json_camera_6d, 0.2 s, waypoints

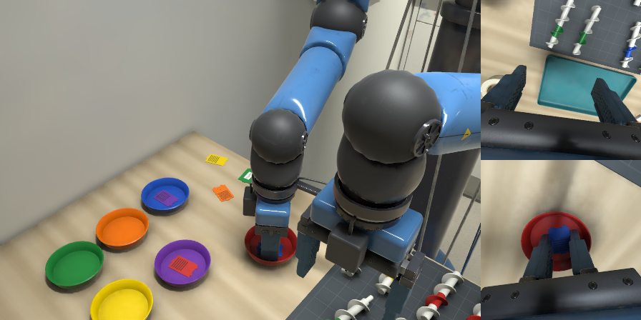R 50 142 760, -1 78 62, -12 62 -78, 27. L 119 140 506, -1 78 62, 80 38 -46, 94. Camera 1400, 1 -78 -62
{"right": {"position": [0.050, 0.142, 0.760], "rotation": [0.993, 0.078, -0.086, -0.115, 0.618, -0.778], "gripper": 0.027}, "left": {"position": [0.119, 0.140, 0.506], "rotation": [0.598, -0.496, 0.629, 0.801, 0.377, -0.465], "gripper": 0.094}}

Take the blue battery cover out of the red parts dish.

{"right": {"position": [0.050, 0.135, 0.756], "rotation": [0.993, 0.079, -0.084, -0.115, 0.620, -0.776], "gripper": 0.021}, "left": {"position": [0.119, 0.140, 0.506], "rotation": [0.598, -0.496, 0.629, 0.801, 0.377, -0.465], "gripper": 0.094}}
